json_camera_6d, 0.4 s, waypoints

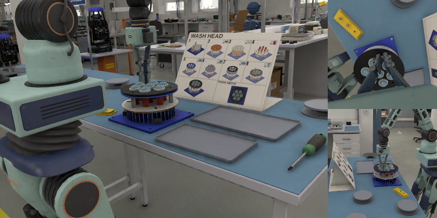R -73 -116 1177, 5 95 30, 75 -23 62, 9. Base. Camera 371, -6 -95 -30
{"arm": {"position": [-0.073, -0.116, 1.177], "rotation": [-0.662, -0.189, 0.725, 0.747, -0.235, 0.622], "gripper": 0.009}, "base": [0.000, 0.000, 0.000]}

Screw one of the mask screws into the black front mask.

{"arm": {"position": [-0.073, -0.116, 1.177], "rotation": [0.163, -0.299, 0.940, 0.985, -0.003, -0.171], "gripper": 0.001}, "base": [0.000, -0.001, 0.000]}
